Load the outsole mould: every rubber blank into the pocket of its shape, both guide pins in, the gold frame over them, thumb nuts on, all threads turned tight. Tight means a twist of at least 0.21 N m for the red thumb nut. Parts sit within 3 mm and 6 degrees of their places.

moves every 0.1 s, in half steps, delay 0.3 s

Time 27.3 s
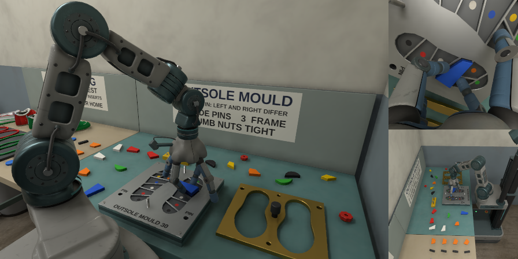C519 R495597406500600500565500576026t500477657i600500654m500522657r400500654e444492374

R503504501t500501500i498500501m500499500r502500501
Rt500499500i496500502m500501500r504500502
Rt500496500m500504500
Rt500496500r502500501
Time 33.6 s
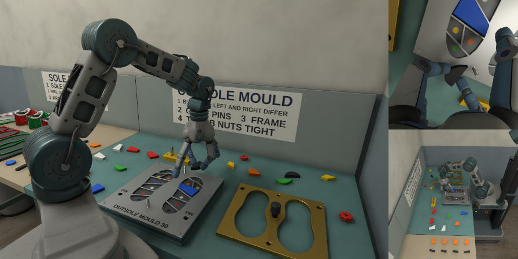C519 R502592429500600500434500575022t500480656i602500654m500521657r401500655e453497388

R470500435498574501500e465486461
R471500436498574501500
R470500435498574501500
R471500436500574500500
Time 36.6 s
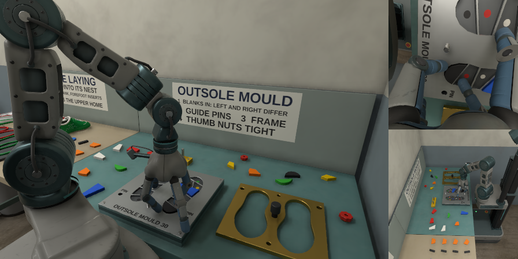C519 R482598384500600500587500550034t500473657i602500653m500526657r398500654e429487364

R471456533497496499500t500485500i516500490m500516500r485500491
R448462559495492498500i517500489r486500490
R429478579494488496500t500491500i512500491r487500490
R421492587493488494500i508500493m500504500
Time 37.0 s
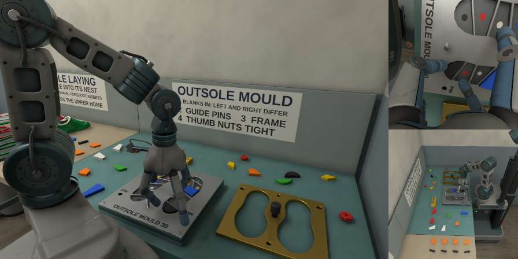C519 R480592386500600500587500550042t500469657i606500651m500530657r394500651e426487363

R416500591493486494500i505500496r494500495
R416502594494486496500
R416500594494486496500i502500498r498500498
R417500593494486496500
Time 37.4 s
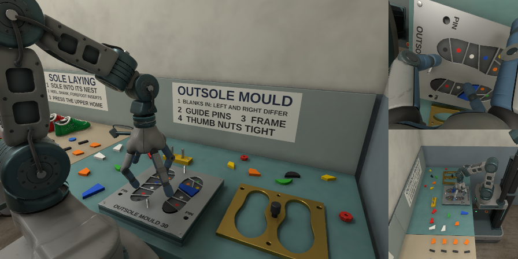C519 R465588402504600494582500557066t500457657i621500641m500542657r379500641e421487360

R417502593493486494500e485522562
R417502593493486494500
R415500592496486495500
R418500595496486495500
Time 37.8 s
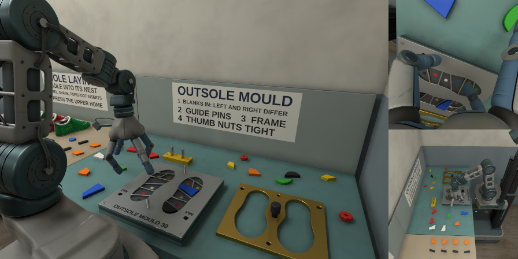C519 R447588422509599489576500565066t500457657i624500638m500542657r377500639e421488368

R419502592495486494500
R420506590495488494500
R429520579496488495500
R443534563497490497500
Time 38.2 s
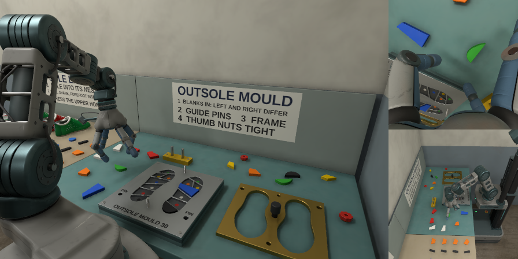C519 R429588442515598485569500572066t500457657i624500638m500542657r376500639e415495384

R470542536
R492540512
R502522499
hold
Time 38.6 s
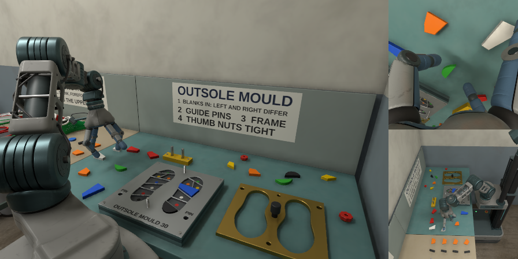C519 R415593457520596483564501577066t500457657i624500638m500542657r376500639e408505402

R500500500
hold
R502502499
R504510498
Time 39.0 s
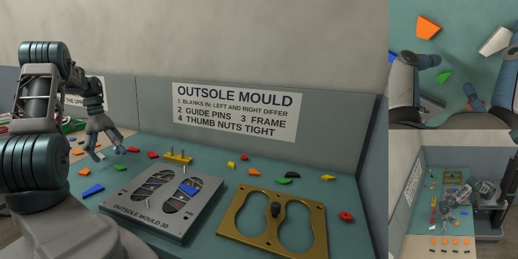C519 R415597458520597483563500577066t500457657i624500638m500542657r376500639e408507404

R504516498
R502518499
R504514498
R507506497
R512502497
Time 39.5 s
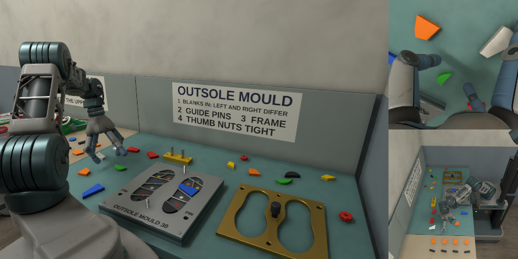C519 R415599457520597483563501577066t500457657i624500638m500542657r376500639e408508404

R517500494
R521500493
R519498493
R513500494
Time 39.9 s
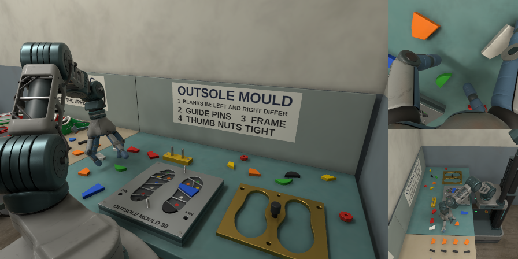C519 R416601457520597483563500577066t500457657i624500638m500542657r376500639e408508404

R508500498
hold
hold
hold
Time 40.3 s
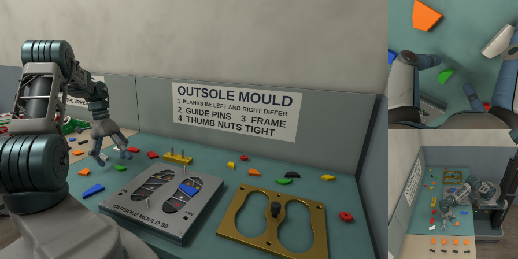C519 R420601456519597483563500577066t500457657i624500638m500542657r376500639e410507403

R497490499
R496482502
R496472506502506499500e494500496
R498470514503518501500
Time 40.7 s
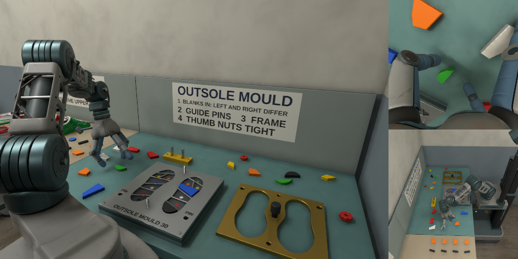C519 R421601456520597483563500577066t500457657i624500638m500542657r376500639e410507403

R497474528504538505500
R499482545508558507500
R494490549510566508500
R490496544512568508500
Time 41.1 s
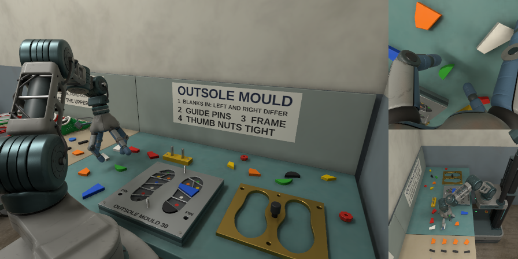C519 R420596457518597483568500573066t500457657i624500638m500542657r376500639e410506402

R484500536513570505500
R476500529514570502500
R467500520514568502500
R461502511516568501500e489506481
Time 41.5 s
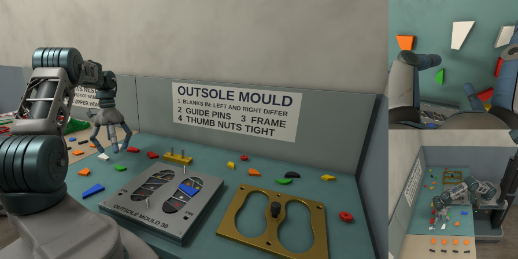C519 R418593467506599485593500536066t500457657i624500638m500542657r376500639e414512407

R459514506515568500500e479508479
R457528502512562497500
R472536502507542497500
R487534501504520498500
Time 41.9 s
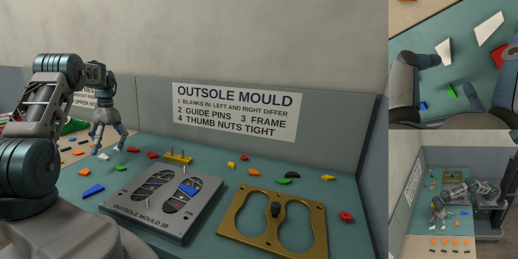C519 R411594472500600493599499485066t500457657i624500638m500542657r376500639e413515405

R497520499
hold
hold
hold
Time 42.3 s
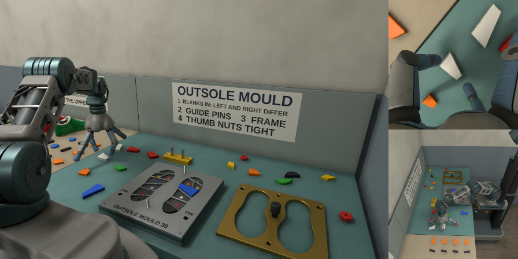C519 R405600472500600499589499454066t500457657i624500638m500542657r376500639e409517403

R500510500t500504500m500497500
R500520500t500503499i499500501m500496499
R500522500t500503500i499500500m500497500
R500516500t500502499i499500501m500497499
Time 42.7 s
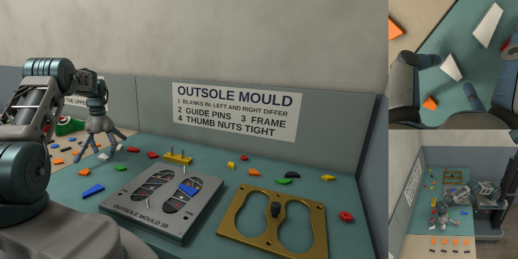C519 R405601472500600500589500454066t500457657i624500638m500542657r376500639e409517403

R500508500t500504501i500500499m500497501
Rm500497501
Rt500504501m500497501
R502502499500502500500t500501500m500499500
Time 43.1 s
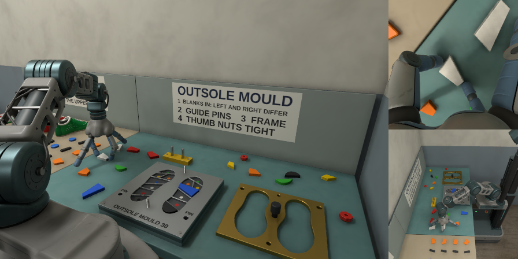C519 R405605472500600499589499454059t500461657i623500639m500539657r376500639e409518404

Rt500505498i499500501m500493498r501500501
Rt500508497i495500504m500489496r504500504
Rt500509497i493500506m500487496r507500506
R502498499i493500506r507500506
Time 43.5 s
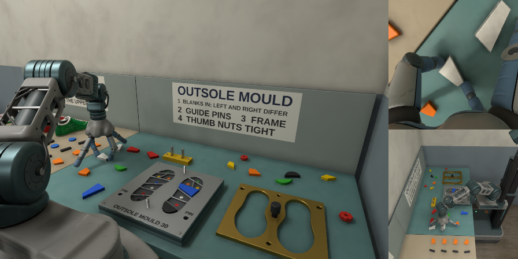C519 R405605472500600500589500454053t500464658i624500638m500536658r376500639e409518404

R502482499i493500505r507500506
R505462497i493500505r507500505
R516438486i493500505r506500504
R531428472i493500505r505500503
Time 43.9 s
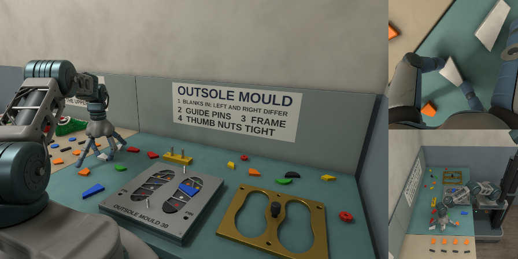C519 R405605472500600500589500454048t500466657i618500643m500534657r382500644e409518404

R553438453i493500505r507500504
R571458439500502500500i493500504r507500504e523460441
R584478428r507500504e526466437
R588492424r507500504
